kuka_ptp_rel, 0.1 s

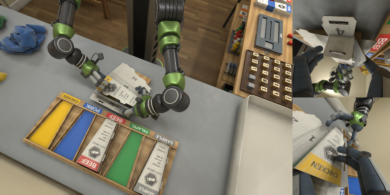R joints -32 32 42 45 -75 -46, 520 273 83, 7 96 -28, 57 19 80, 34, tips 0 -53 145, 12 -1 140, -12 -5 137. L joints 39 19 66 52 -87 151, 499 370 62, -17 -71 -69, 98 -10 -14, 91, tips 0 54 145, 12 -53 147, -12 -54 147. Torso joints 692. Base. Camera 722 564 676, -40 -21 -89, -59 80 7

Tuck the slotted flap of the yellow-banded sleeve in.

R: PTP_REL {A1 0.00, A2 0.04, A3 -0.07, A4 0.01, A5 0.02, A6 -0.02}
R: GRIP(38.3)
L: PTP_REL {A1 -1.11, A2 -2.85, A3 4.43, A4 -1.20, A5 2.68, A6 0.47}
L: GRIP(89.5)
